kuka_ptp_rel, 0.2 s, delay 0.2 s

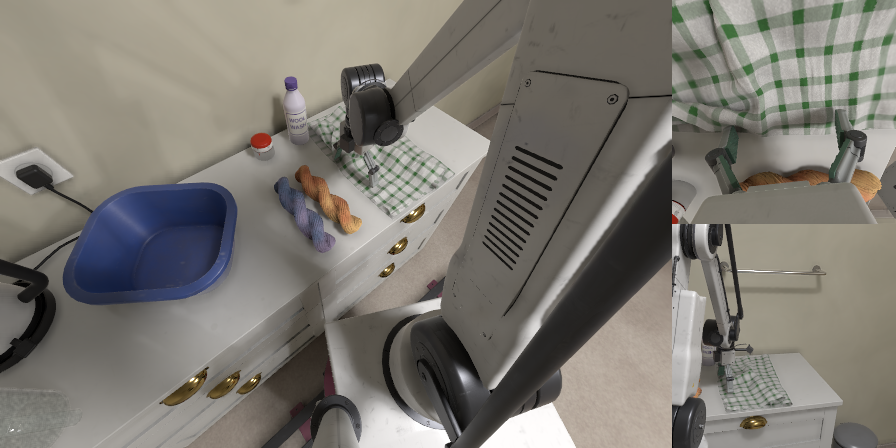R joints -3 21 144 0 90 -119, 535 28 835, 1 0 -100, -84 -54 -1, 126. Torso joints 225. Camera 46 186 1386, 51 -11 -86, -21 -98 0

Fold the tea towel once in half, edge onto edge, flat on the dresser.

PTP_REL {A1 0.00, A2 0.06, A3 0.01, A4 0.00, A5 0.02, A6 0.00}
